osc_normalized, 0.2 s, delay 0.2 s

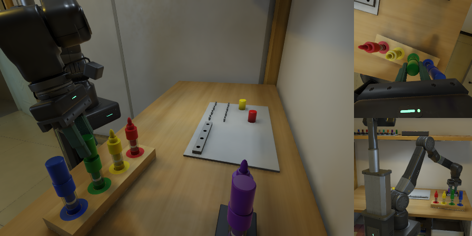R 572 -254 148, 17 12 -98, 60 -80 1, 29. Base. Camera 934 -409 370, -55 71 -44, 81 59 -5

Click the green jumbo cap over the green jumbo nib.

[0.000, 0.000, -0.044, 0.000, 0.000, 0.000, 0.68, 0.000, 0.000, 0.000]
